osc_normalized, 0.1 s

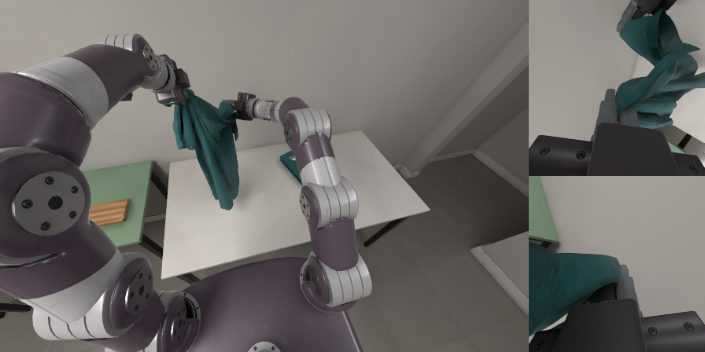R 729 -30 1437, 69 70 -18, 49 -26 83, 6. L 569 85 1582, 72 -16 -67, -68 -5 -73, 7. Base. Camera 17 -17 1860, 60 -14 -79, -23 -97 0

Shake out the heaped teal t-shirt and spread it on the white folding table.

[0.024, -0.040, 0.058, -0.027, -0.040, -0.061, 0.90, -0.001, 0.009, -0.004, 0.007, -0.001, 0.000, 0.90, 0.000, 0.000, 0.000]
